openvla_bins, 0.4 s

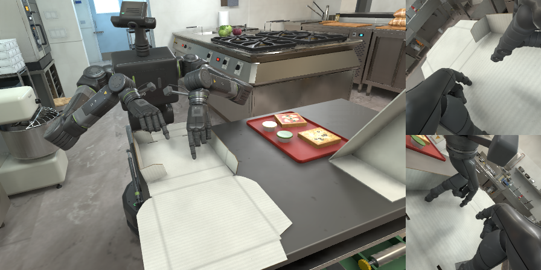R -151 5 845, 24 95 17, 66 -4 -75, 73, tips 16 -13 123, 15 106 124, 6 44 75, -10 40 66, -21 39 60. L -25 40 837, 5 89 45, 4 -45 89, 69, tips 15 12 122, 15 -101 125, 6 -43 74, -10 -40 66, -21 -39 60. Base. Camera 1279, -6 -89 -46

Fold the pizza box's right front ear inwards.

127 127 130 128 128 128 188 128 129 129 128 128 128 128 128 128 128 128 128 128 128 128 128 128 128 128 128 128 144 128 128 128 128 128 128 128 128 128 128 128 128 128 128 128 128 128 128
